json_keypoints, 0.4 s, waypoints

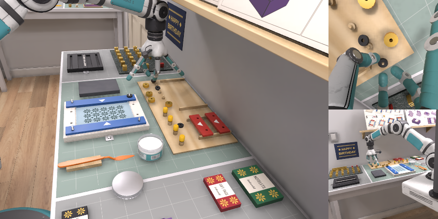R 738 83 39, -1 0 -100, 30 95 -1, 29, tips 0 -23 146, 108 -35 134, 13 18 146, -13 18 146, -113 -37 129. Base. Camera 230 -668 462, 51 66 -55, 81 -58 6
{"arm": {"points": [739.9, 83.5, 159.4, 730.7, 59.6, 39.6, 745.5, 106.7, 39.2], "thumb": [0.0, -23.0, 146.1], "index": [108.0, -35.0, 133.6], "middle": [13.1, 18.1, 146.2], "ring": [-13.5, 18.2, 146.4], "little": [-112.8, -36.7, 129.2]}, "base": [0.0, 0.0, 0.000]}

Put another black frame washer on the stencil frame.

{"arm": {"points": [743.1, 85.0, 158.3, 734.7, 61.5, 38.4, 749.5, 108.5, 38.2], "thumb": [0.0, -23.1, 146.1], "index": [112.9, -36.3, 128.9], "middle": [12.3, 17.5, 146.2], "ring": [-13.3, 17.9, 146.3], "little": [-112.2, -36.3, 129.9]}}
